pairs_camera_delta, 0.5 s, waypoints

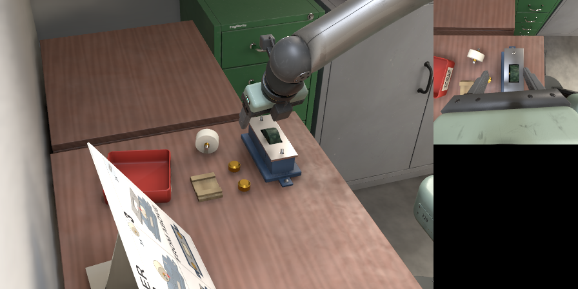R 94 -56 1148, -15 38 91, 93 -26 26, 76. Camera 774, 0 -79 -61

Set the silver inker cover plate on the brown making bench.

position x=+20 y=-2 z=+16 rotation rx=+6.7 ry=+0.6 rz=+6.8
